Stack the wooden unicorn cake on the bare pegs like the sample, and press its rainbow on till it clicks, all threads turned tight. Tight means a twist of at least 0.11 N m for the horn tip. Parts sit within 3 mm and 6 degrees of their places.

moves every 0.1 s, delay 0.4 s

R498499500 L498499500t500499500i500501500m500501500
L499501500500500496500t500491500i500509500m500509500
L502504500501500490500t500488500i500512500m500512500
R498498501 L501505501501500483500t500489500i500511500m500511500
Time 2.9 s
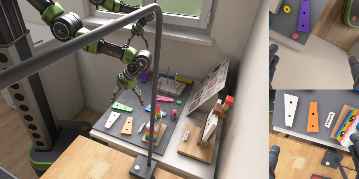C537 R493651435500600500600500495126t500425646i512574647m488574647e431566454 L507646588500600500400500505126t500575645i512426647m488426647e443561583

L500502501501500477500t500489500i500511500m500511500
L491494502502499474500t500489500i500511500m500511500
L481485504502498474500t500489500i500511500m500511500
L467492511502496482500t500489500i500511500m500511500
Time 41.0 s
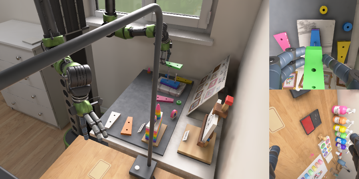C537 R463644374535576445557436449126t500425646i512574647m488574647e408606468 L554656543506599491559504581027t500522644i512478646m488477646e463608572

L500506500
hold
hold
L499500501
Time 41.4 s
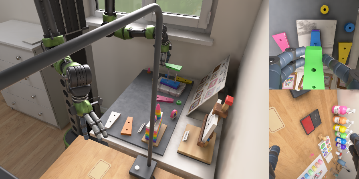C537 R463644374535576445557436449126t500425646i512574647m488574647e408606468 L554659544506599490559504581027t500522644i512478646m488477646e462608572

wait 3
L500505501
L500512501
L499516501
L499515500
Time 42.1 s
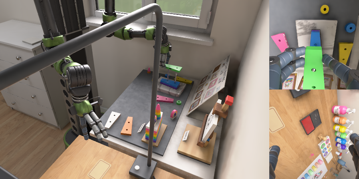C537 R463644374535576445557436449126t500425646i512574647m488574647e408606468 L554661544506599490559504581027t500522644i512478646m488477646e462608573

L499513500
L500510500
L500506501
L499503501
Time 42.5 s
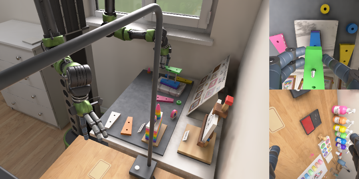C537 R463644374535576445557436449126t500425646i512574647m488574647e408606468 L554665544506599490559504581027t500522644i512478646m488477646e462608572

hold
hold
hold
L500509501
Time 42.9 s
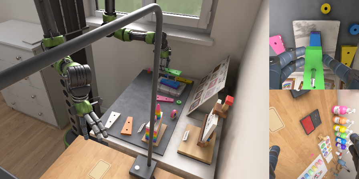C537 R463644374535576445557436449126t500425646i512574647m488574647e408606468 L554668543506599490559504581027t500522644i512478646m488477646e462608572

L500520501
L500531501
L500535501
L499534501m500516495
L499529501t500481493i500516494m500518493
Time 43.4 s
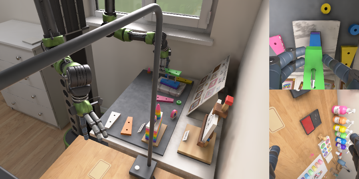C537 R463644374535576445557436449126t500425646i512574647m488574647e408606468 L554669543506599490559504581027t500522644i512478646m488477646e462608572

L499520500t500483494i500515495m500517494
L500511500t500484495i500514496m500516495
Lt500485495i500513496m500515495
hold
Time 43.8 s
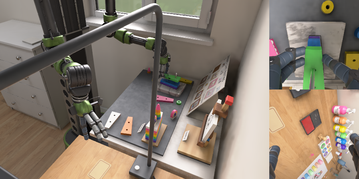C537 R463644374535576445557436449126t500425646i512574647m488574647e408606468 L554681544506599490559504581027t500522644i512478646m488477646e464608572

L499500501
hold
hold
hold
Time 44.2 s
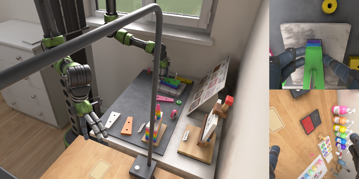C537 R463644374535576445557436449126t500425646i512574647m488574647e408606468 L554687543506599490559504581027t500522645i512478646m488478646e465608571

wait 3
L499501501t500492498i500506498m500507498
Lt500500499i500501500m500501500
Lt500502500i500499500m500499500
Lt500503500i500497500m500498500
L499499501t500503500i500496500m500496500
L500496502500499500500t500508500i500492500m500492500
L501487509503498498500t500512501i500488500m500488500
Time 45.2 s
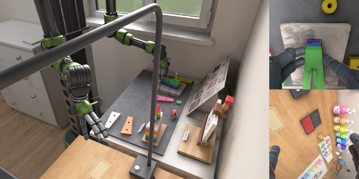C537 R463644374535576445557436449126t500425646i512574647m488574647e408606468 L554687543507599490559504581028t500522645i512477646m488477646e465608571

L502478520506497496500
L503471536512495493500t500507501m500494500
L503468550516493491500t500503500
L503465558520491489500
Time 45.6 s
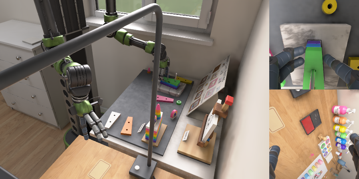C537 R463644374535576445557436449126t500425646i512574647m488574647e408606468 L554687544506599490559504581037t500527645i512473646m488473647e465608571

L503465559520490489500
L510474551518490492500
L519490539513491496500
L531514515504493502500
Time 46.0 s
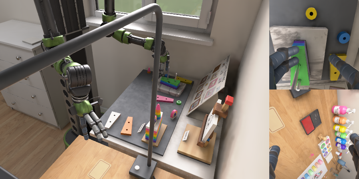C537 R463644374535576445557436449126t500425646i512574647m488574647e408606468 L555678555514599503554490584056t500537646i512464646m488464647e460607573

L540535493495496507500
L546545479488497510500
L548544474484498510500
L546537475483497510500
